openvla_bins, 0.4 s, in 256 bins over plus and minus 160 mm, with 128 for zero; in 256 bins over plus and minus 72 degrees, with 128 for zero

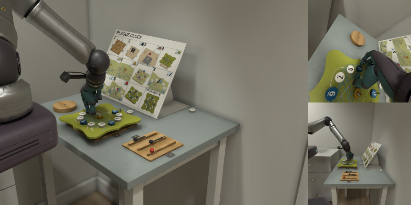R -231 37 1184, 5 94 35, -45 -29 84, 18, tips 19 23 106, 17 69 108, 7 44 64, -10 42 57, -21 41 52. Base. Camera 507, 2 -93 -37

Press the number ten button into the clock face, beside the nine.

129 124 127 128 128 128 51 128 130 127 128 127 128 128 128 133 128 127 131 128 127 130 128 128 128
